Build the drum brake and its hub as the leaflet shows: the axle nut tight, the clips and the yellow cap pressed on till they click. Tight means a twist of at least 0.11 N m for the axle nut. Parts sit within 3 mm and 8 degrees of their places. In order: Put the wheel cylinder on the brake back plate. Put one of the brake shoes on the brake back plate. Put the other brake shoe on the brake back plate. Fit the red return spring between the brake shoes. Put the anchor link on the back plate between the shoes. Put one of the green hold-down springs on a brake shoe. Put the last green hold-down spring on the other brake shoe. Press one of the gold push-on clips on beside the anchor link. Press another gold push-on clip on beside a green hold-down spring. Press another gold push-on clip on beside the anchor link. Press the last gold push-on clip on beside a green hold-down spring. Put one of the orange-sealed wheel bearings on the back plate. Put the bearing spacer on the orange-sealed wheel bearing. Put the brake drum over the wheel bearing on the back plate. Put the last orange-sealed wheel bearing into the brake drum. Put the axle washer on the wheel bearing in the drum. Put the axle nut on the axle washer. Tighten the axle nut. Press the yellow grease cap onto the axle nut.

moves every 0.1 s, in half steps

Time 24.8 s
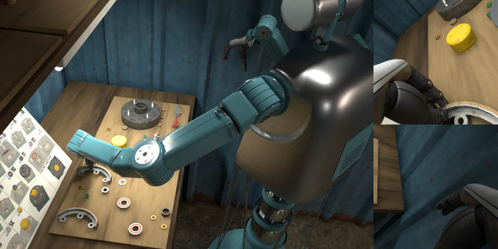C539 R563682576500600500434500575096t515488623i521606624m504606625e629686557 L433734469500600500525500403000t514462624i522449625m503446625e492665407

hold
L500480500
L503458506
L517438528
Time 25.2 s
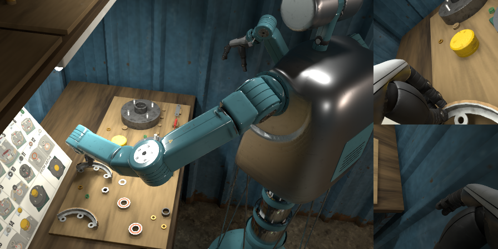C539 R563682576500600500434500575096t515488623i521606624m504606625e629686557 L433729470500600500525500403000t514462624i520448625m503447625e491662405

L534432555
L551448579
L563470596500500498500
L568482603
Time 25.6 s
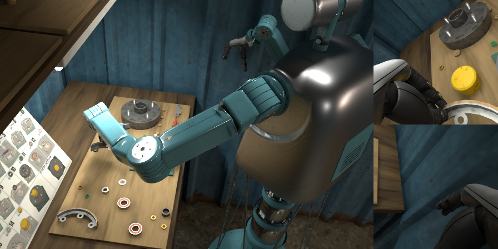C539 R563682576500600500434500575096t515488623i521606624m504606625e629686557 L445719487500600499525499403000t514462624i520448625m503447625e490660405

L568482605
L572482603
L575482596
L589484573
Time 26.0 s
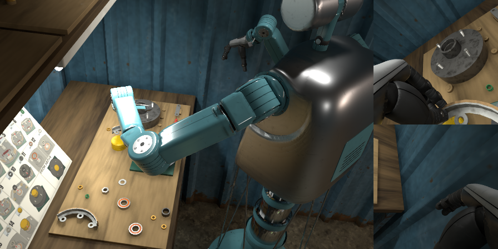C539 R563682576500600500434500575096t515488623i521606624m504606625e629686557 L461716508500600500526500403000t514462624i520448626m503447625e489665416

L603486543
L605494502
L594502473
L561518471
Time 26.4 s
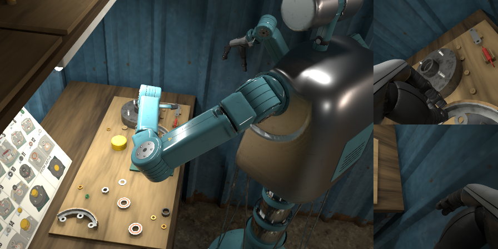C539 R563682576500600500434500575096t515488623i521606624m504606625e629686557 L481715508500600500526500403000t514462624i520448626m503447625e492668413

L528530483
L507524493
hold
hold
L500500500
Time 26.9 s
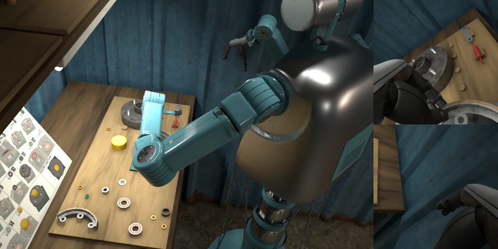C539 R563682576500600500434500575096t515488623i521606624m504606625e629686557 L483719506500600500526500403000t514462624i520448626m503447625e493669411

hold
L500500502500498500500
L500500500500498498500
L500502500502498496500
L498502500502496496500
